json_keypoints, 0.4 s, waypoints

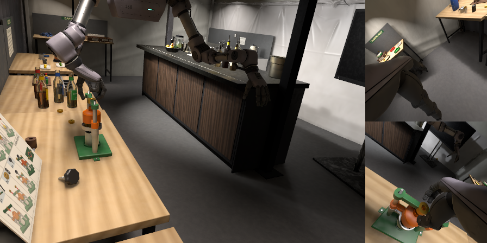R 466 -316 231, -3 1 -100, 0 100 1, 43, tips 15 18 124, 23 75 125, 5 76 125, -11 40 65, -27 38 59. L 593 424 232, 0 0 -100, -100 0 0, 96, tips 15 12 123, 26 -105 124, 5 -106 125, -16 -106 122, -40 -102 103. Base. Camera 1541 -477 548, -82 46 -35, 45 89 11
{"right": {"points": [469.3, -316.3, 350.6, 465.9, -346.8, 230.5, 465.8, -284.3, 230.9], "thumb": [15.5, 18.1, 123.8], "index": [23.1, 75.4, 125.3], "middle": [5.0, 75.8, 124.9], "ring": [-11.3, 40.4, 65.3], "little": [-27.1, 38.0, 59.1]}, "left": {"points": [592.6, 424.5, 351.6, 534.6, 424.4, 231.5, 650.6, 424.4, 231.6], "thumb": [15.0, 12.0, 123.1], "index": [25.9, -105.4, 124.4], "middle": [5.0, -106.2, 125.3], "ring": [-16.1, -106.3, 121.7], "little": [-39.7, -102.0, 103.2]}, "base": [0.0, 0.0, 0.000]}

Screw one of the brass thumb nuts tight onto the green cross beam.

{"right": {"points": [411.1, -312.6, 385.8, 407.6, -343.1, 265.6, 407.4, -280.3, 266.1], "thumb": [15.6, 18.2, 123.9], "index": [23.0, 75.6, 124.6], "middle": [5.0, 75.7, 124.9], "ring": [-11.3, 40.0, 65.9], "little": [-27.3, 38.0, 58.7]}, "left": {"points": [592.4, 424.5, 351.6, 534.5, 424.5, 231.5, 650.5, 424.4, 231.6]}}
